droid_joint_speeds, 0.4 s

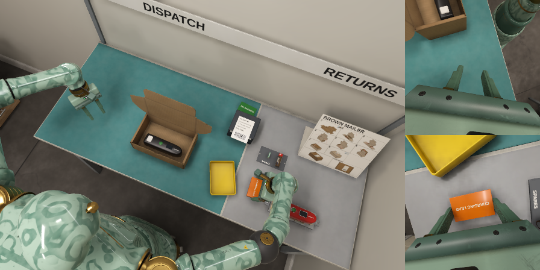R joints 77 54 -102 53 140 -76 -84, 499 -453 15, -2 31 -95, 100 6 0, 89. L joints 104 51 -117 83 147 -85 -73, 484 288 154, -19 -34 -92, -87 49 0, 42. Torso joints 360. Base. Camera 156 -278 1235, 36 11 -93, 39 -92 5

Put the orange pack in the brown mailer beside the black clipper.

[0.37, 0.35, -0.07, 0.59, -0.15, -0.02, 0.74, 0.25, 0.00, 0.00, 0.00, 0.00, 0.00, 0.00, 0.00, 0.61, 0.001, 0.000, 0.000, 0.000]
